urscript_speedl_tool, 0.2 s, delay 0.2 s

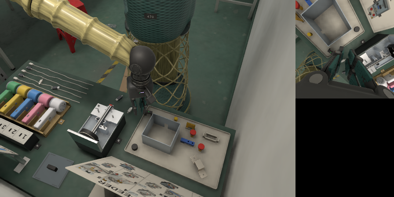R -61 668 471, -10 99 -2, -97 -11 -23, 15. Base. Camera 815, -3 79 61, 100 4 0

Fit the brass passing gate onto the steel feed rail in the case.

speedl(in_tool([0.162, -0.236, 0.041, 0.15, 0.07, -1.36]), a=5)
rq_move(221)
set_base([0.000, 0.000, 0.00])
